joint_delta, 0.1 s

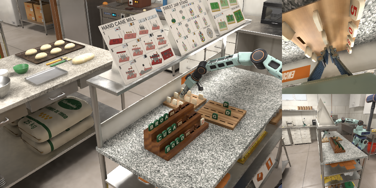R joints 26 77 45 52 -60 37 21, 832 -99 60, 51 -1 -86, 3 100 0, 8. Torso joints 434. Base. Camera -133 1433 1046, 58 -66 -48, -76 -64 -4

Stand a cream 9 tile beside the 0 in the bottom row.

R503484504506508511497492 B500500500
